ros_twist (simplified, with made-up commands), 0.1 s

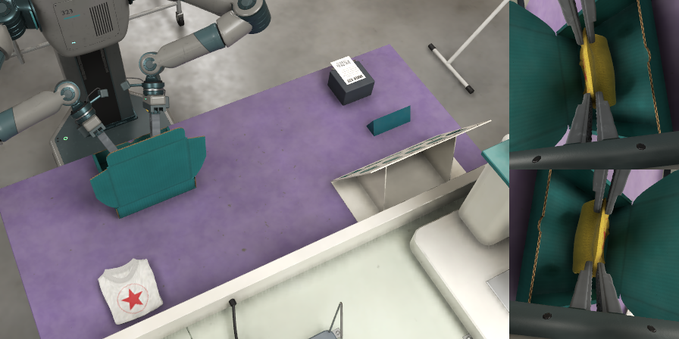R 582 -79 96, 64 30 -71, 75 0 67, 8. L 583 34 96, 64 -29 -71, -75 0 -67, 8. Base. Camera 1698 -226 1669, -48 27 -84, 45 89 2

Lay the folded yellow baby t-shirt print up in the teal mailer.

right_twist: {linear: {x: -0.051, y: -0.002, z: -0.054}, angular: {x: 0.01, y: 0.24, z: 0.00}}
right_gripper: {position: 0.008}
left_twist: {linear: {x: -0.058, y: -0.003, z: -0.050}, angular: {x: -0.01, y: 0.25, z: 0.00}}
left_gripper: {position: 0.008}
cmd_vel: {linear: {x: 0.000, y: 0.000}, angular: {z: 0.00}}
